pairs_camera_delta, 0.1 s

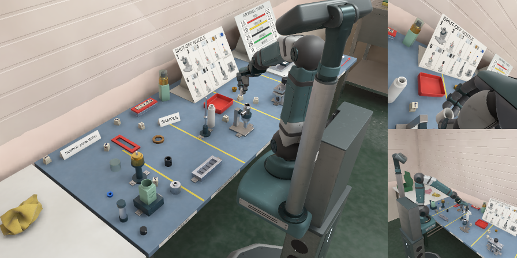R 215 -174 1589, -2 76 65, -21 -64 74, 13, tips 15 33 124, 24 61 126, 6 60 125. Base. Camera 1058, 0 -80 -60

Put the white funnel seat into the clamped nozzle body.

position x=+27 y=+26 z=+32 rotation rx=-0.1 ry=+3.0 rz=+1.7 grip=-13 thumb thumb_x=+1 thumb_y=+11 thumb_z=-3 index index_x=-1 index_y=-6 index_z=-2 middle middle_x=+0 middle_y=-5 middle_z=-2 | base forward=+0 left=+0 turn_left=+0.0
